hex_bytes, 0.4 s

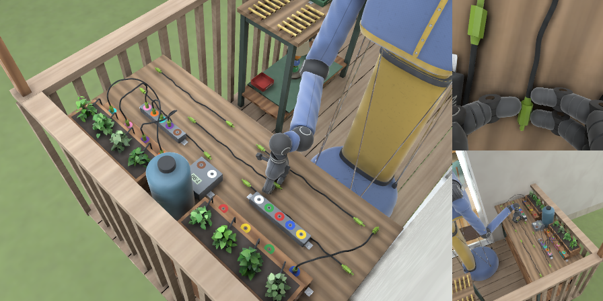R 188 1373 814, 2 100 -1, 55 0 84, 11, tips 0 -20 158, 15 13 159, -15 15 160. Base. Camera 2195, 0 81 58, 100 0 0

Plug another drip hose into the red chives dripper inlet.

800800800800800800F018008008008007EB808800800800800800800
